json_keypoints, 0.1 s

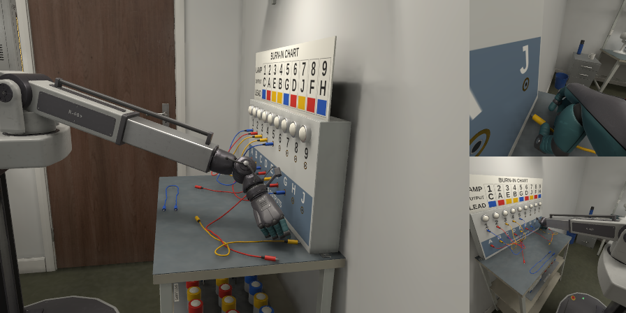R 785 -420 23, 50 -8 -86, -16 -99 0, 10, tips 18 27 104, 18 70 105, 6 36 87, -9 31 79, -18 32 70. Base. Camera 398 -1246 469, 26 94 -23, 97 -26 2
{"arm": {"points": [725.2, -409.7, 126.4, 787.7, -404.8, 22.9, 782.8, -434.8, 23.0], "thumb": [17.5, 27.4, 104.4], "index": [18.0, 69.5, 105.2], "middle": [6.1, 36.1, 86.7], "ring": [-8.7, 31.1, 78.8], "little": [-18.0, 32.3, 70.0]}, "base": [0.0, 0.0, 0.000]}

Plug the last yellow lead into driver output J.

{"arm": {"points": [741.3, -410.4, 118.1, 803.9, -405.9, 14.7, 799.1, -435.6, 14.9], "thumb": [17.7, 27.9, 104.5], "index": [17.9, 69.7, 105.3], "middle": [6.1, 36.2, 86.9], "ring": [-9.0, 31.5, 77.7], "little": [-17.6, 32.7, 70.4]}, "base": [-0.1, 0.0, 0.000]}
